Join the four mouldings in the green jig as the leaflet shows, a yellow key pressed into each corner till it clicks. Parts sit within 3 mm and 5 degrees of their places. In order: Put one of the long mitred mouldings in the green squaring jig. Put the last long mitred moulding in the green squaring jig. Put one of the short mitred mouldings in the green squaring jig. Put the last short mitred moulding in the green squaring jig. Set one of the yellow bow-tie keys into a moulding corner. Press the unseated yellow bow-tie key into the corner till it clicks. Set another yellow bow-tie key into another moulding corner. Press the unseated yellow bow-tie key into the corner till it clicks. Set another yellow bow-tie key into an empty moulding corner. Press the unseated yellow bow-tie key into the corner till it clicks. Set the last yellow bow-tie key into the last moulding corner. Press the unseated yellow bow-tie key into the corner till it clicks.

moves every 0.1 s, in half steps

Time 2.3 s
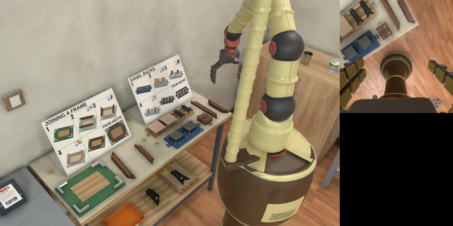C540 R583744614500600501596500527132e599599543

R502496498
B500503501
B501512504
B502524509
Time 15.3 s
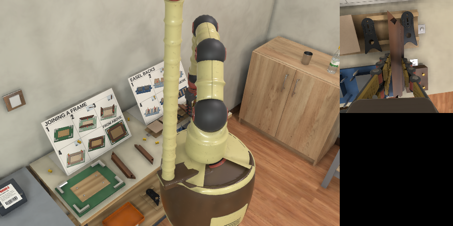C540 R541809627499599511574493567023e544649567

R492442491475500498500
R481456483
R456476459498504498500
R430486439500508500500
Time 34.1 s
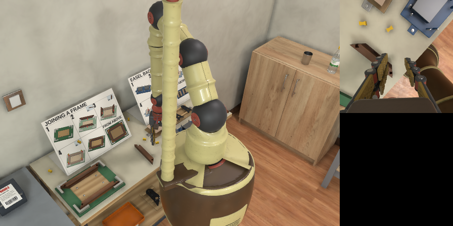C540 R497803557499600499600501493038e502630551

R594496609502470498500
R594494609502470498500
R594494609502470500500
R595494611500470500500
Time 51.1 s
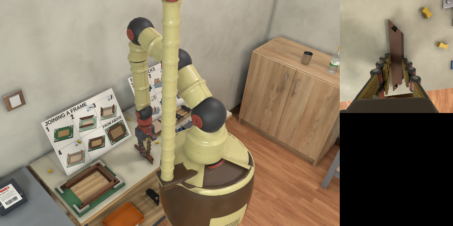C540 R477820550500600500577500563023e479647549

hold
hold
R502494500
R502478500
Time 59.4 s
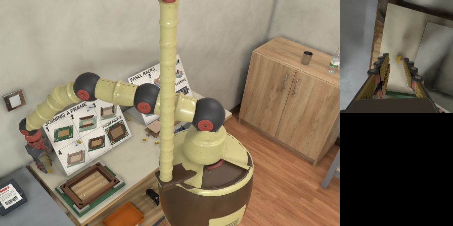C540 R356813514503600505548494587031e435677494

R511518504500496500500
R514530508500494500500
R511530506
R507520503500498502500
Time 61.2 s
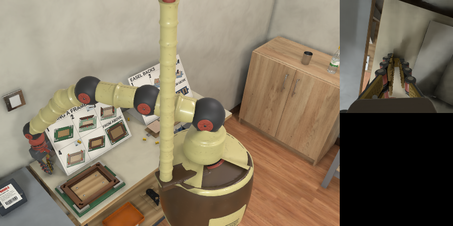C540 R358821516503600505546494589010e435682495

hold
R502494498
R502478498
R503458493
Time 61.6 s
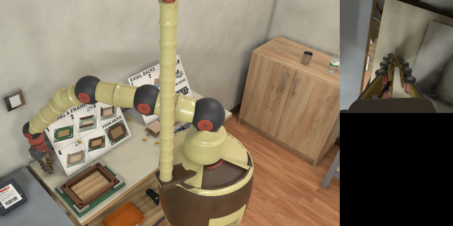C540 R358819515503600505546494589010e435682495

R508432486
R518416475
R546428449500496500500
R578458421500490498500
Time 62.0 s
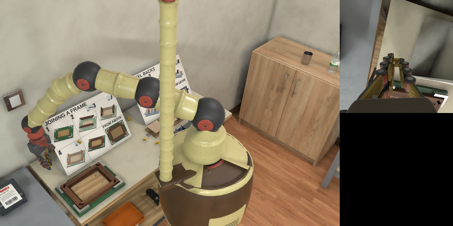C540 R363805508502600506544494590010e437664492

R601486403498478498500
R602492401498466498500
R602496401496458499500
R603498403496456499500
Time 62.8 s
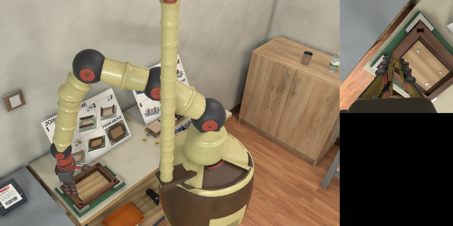C540 R403805470499600504499496600010e445640470

R557518445
R535524467
R518520485
hold
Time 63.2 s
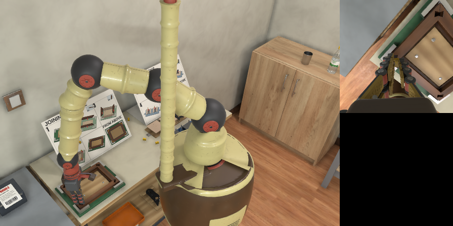C540 R409810463500600503499497600010e445642465

hold
hold
hold
R502502500
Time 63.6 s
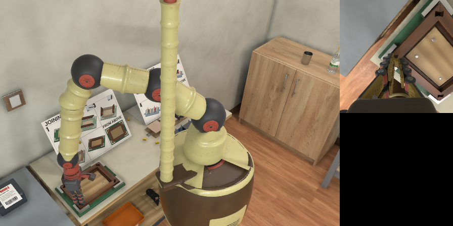C540 R410809463500600503499497600010e445642464

R502508498502500500500
R504510499
R504510499
R504510499
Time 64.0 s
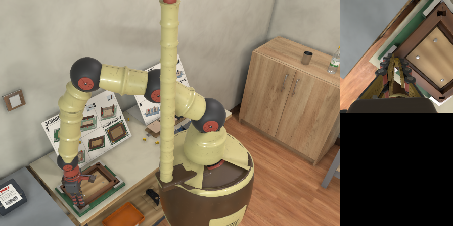C540 R410812463500600504499496600010e444644464

R502508500
R502506500
R502504500
hold
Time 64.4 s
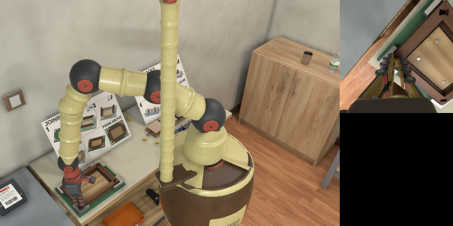C540 R410814463500600504499496600010e444646464

hold
hold
R504498499500500502510
R502498500500500502505
hold
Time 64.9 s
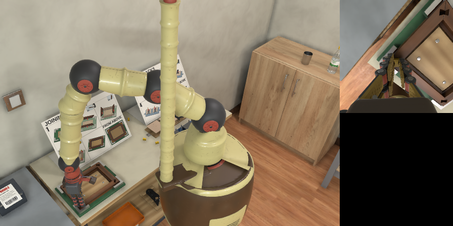C540 R410814463499600504499496600013e444646464

hold
hold
hold
hold
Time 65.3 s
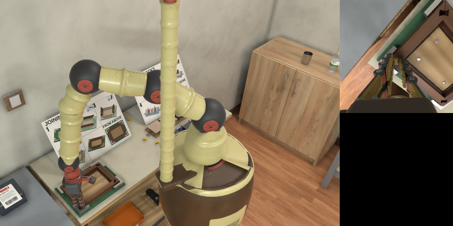C540 R409814463500600504499496600015e444646464

hold
R504492499498500498500
R504488497494500499500
R503486506
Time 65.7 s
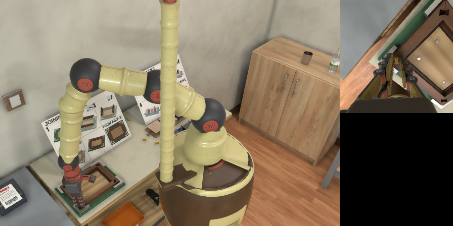C540 R410813463500600501499499600015e444645465

R503490518496500501500
R502496522
R502506514
R503514504
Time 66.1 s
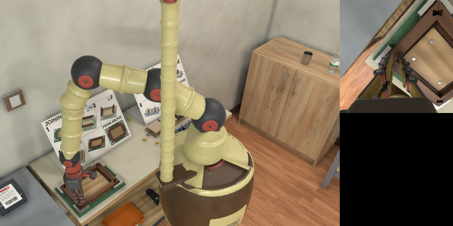C540 R410814467500600500499500600015e444645468

R506516499
R506514499
R508516501
R508518501
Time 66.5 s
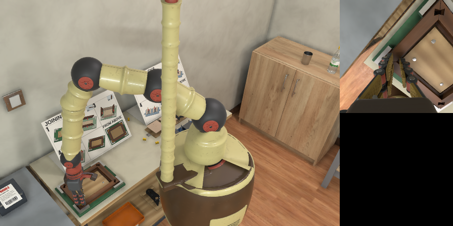C540 R410815467499600500499500600014e443646469

hold
hold
R508498501502500500513
R509476505
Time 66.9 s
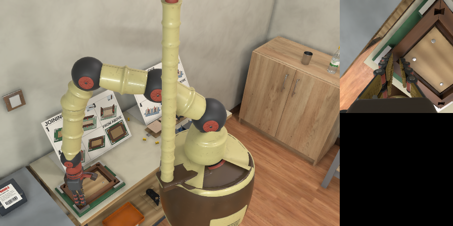C540 R410815467500600500499500600015e443646469

R515446518
R527426538
R549444571500502500500
R564474600500504498500
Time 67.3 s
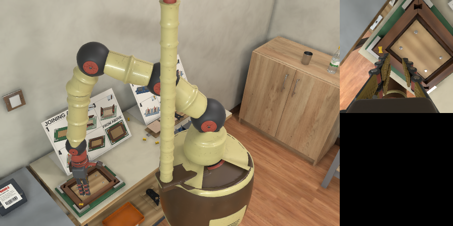C540 R417804477499600500499500600027e449636474

R569494618500506498500
R570498620
R571498617502504500500
R573496617502506500500
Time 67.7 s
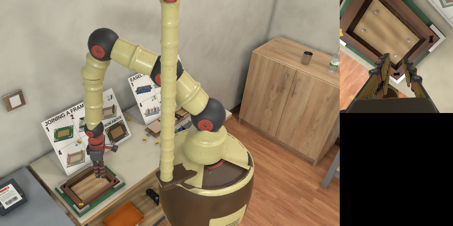C540 R430804502500600500503500600027e453633494

R575496617502506500500
R572496619502506500500
R572498619
R572498619500504500500
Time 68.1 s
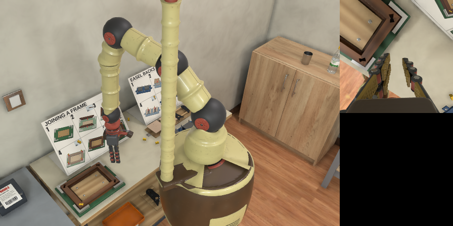C540 R444804527500600500506500600027e462632514

R572498619500506500500
R572496619502506500500
R572496619502506500500
R572498619502506500500
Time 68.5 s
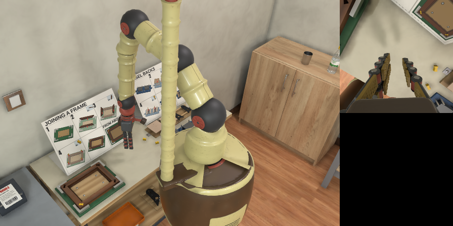C540 R458804551499600499510501599027e475633533

R570500620
R569504616502504498500
R560518601
R548532579
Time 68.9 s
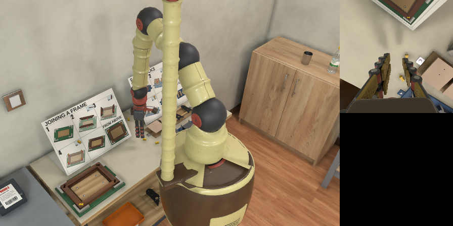C540 R471807574500600499512501599027e488636548

R529540548502502500500
R514536524
R505522507
hold
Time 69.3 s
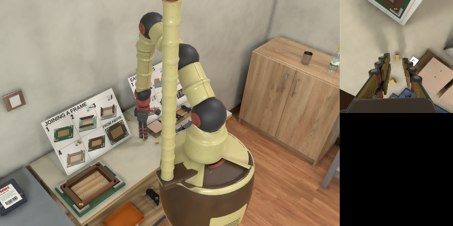C540 R474813578500600500513500599027e490643554

hold
hold
R502514502
R503530504
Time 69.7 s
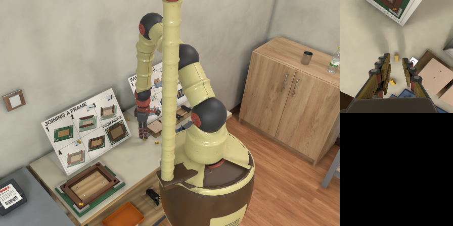C540 R474815579500600500513500599027e490644555

R504536501
R504526499
R504514497
hold
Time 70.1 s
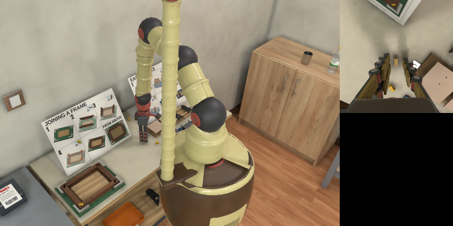C540 R474821579500600500513500599027e489650557

hold
hold
R502496500500498500473
hold
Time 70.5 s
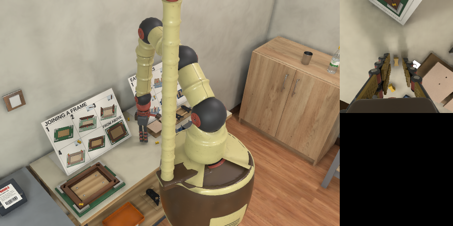C540 R474820579500600500513500599027e489650557

R502496500500500500500
hold
hold
hold
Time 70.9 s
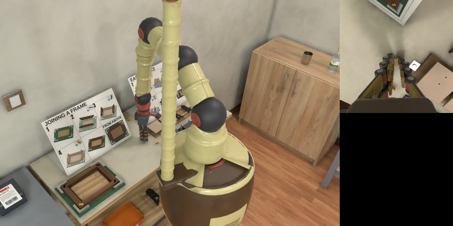C540 R474820579500600500513500599011e489650557

hold
hold
hold
hold
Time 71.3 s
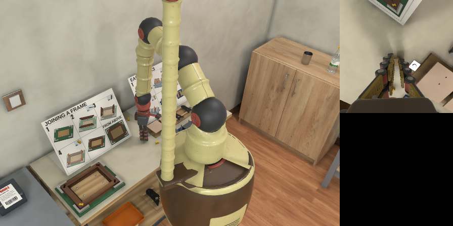C540 R474820579500600500513500599010e489650557

R502494500
R502480500
R502460498
R497434492
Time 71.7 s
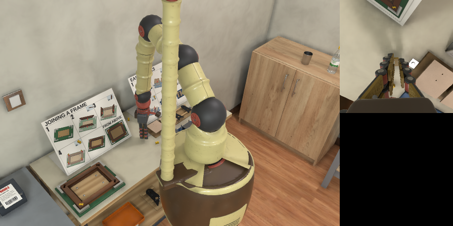C540 R474815579500600500513500599009e490647555

R485422482
R458434457500496500500
R431460429500494500500
R413484410500492498500
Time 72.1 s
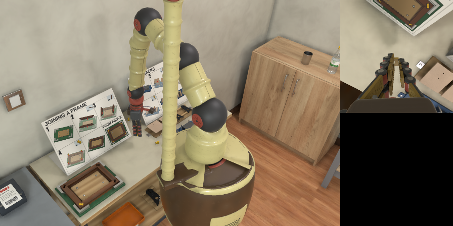C540 R463804569500600501511499599009e486636546

R408494406498492500500
R408498406498492500500
R411496408498494502500
R411496408498492502500
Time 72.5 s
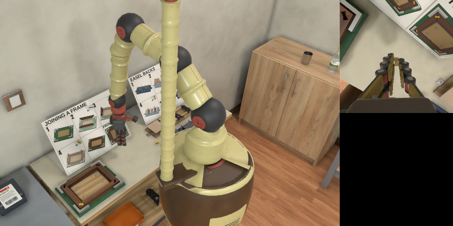C540 R444804549501600501505499600009e472635531

R410498406498492502500
R409498408498492502500
R411500410498494502500
R423506422498494502500
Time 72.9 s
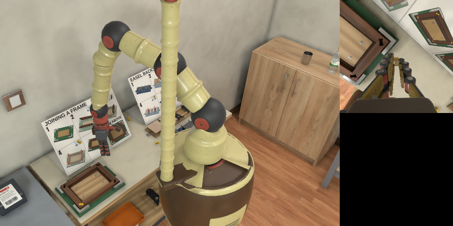C540 R426804531500600501500499600009e460637516

R438514436
R460520456
R477522476
R492516489
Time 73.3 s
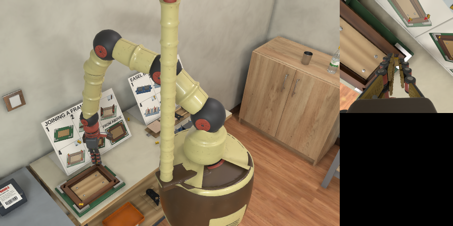C540 R418809523500600500499500600009e454641509

hold
hold
hold
hold
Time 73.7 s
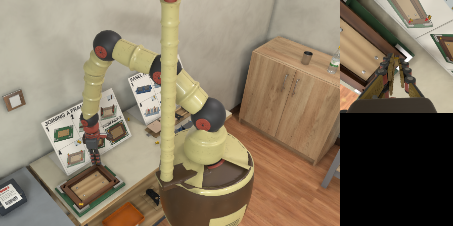C540 R418809523499600500499500600009e454642509

R502504500
R502508502
R503512504500498500500
R500510502
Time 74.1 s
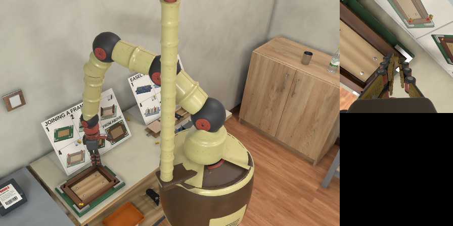C540 R418812523500600500498500600009e453644509

R502508500500500500500
R504506497
R504506499
R504508499
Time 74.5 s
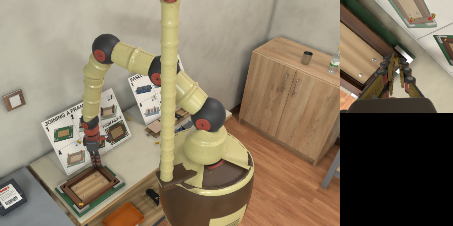C540 R418814523500600500499500600009e452646510

R502504500
hold
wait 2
R502496500500500500510
R502496500500500500505
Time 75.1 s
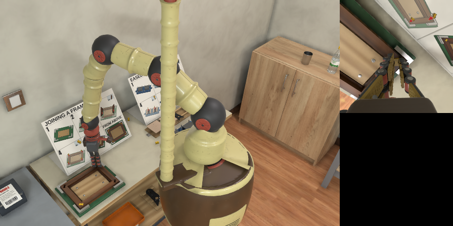C540 R418815523500600500499500600009e452647510

hold
hold
hold
hold
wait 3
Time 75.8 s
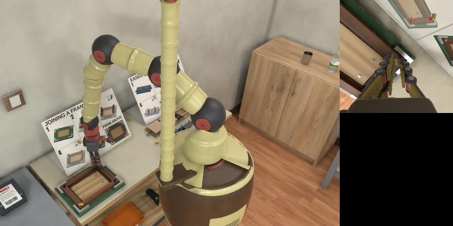C540 R418815523500600500499500600015e452647510

hold
hold
R504490499
R504484501
R502484510
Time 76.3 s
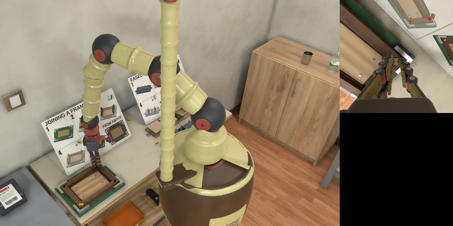C540 R418813523500600500499500600015e452646510

R503492520
R503504518
R503512508
R502514500
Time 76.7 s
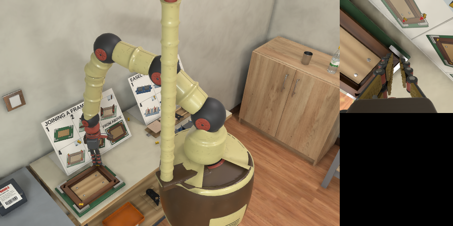C540 R418814526500600500499500600015e453647512

R504512497
R506514499
R508518499
R508518499
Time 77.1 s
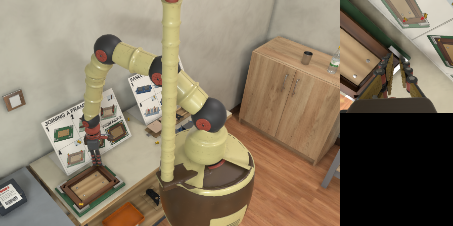C540 R418815526499600500499500600014e452648512

hold
hold
R508498499502500500510
R510478500
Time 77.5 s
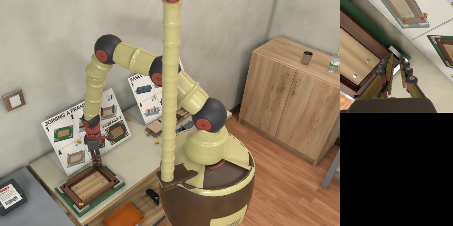C540 R418815526499600499499501600015e453648512

R526452510502498500500
R545432525502496500500
R581448545500490500500
R606476561500486500500
